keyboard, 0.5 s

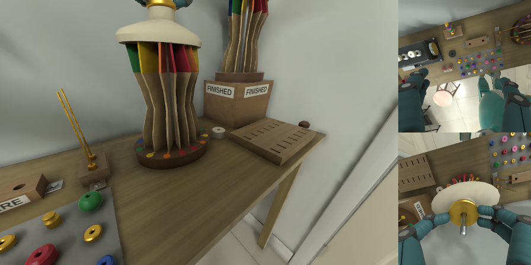R -71 -96 322, 1 100 0, -90 1 -44, 44, tips 0 -33 130, 12 28 131, -12 28 131. L -382 -155 31, 0 100 1, 95 0 33, 126, tips 0 75 145, 12 -74 147, -12 -74 147. Base. Head -19 27. Camera 971, 0 45 89, 100 0 0

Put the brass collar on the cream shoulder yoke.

R> f2 z10 thumb 0 -17 12 index 0 15 5 middle 0 14 4
